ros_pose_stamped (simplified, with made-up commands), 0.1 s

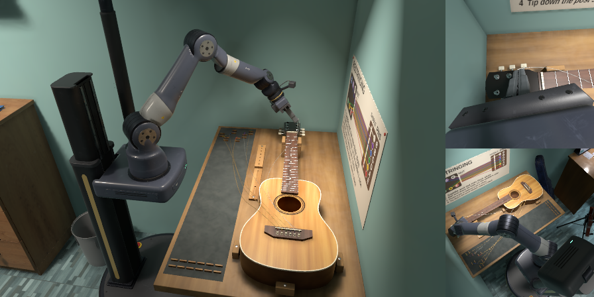R 604 353 124, 63 -3 -77, 16 -97 18, 1. Base. Camera 569 -975 816, -18 82 -54, 98 19 -4
pose: {position: {x: 0.6036, y: 0.3530, z: 0.1236}, orientation: {x: 0.936, y: 0.108, z: 0.331, w: 0.056}}
gripper: {position: 0.0007}
base: {forward: 0.0000, left: 0.0000, turn_left: 0.000}

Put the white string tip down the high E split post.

pose: {position: {x: 0.6021, y: 0.3525, z: 0.1208}, orientation: {x: 0.933, y: 0.112, z: 0.337, w: 0.054}}
gripper: {position: 0.0003}
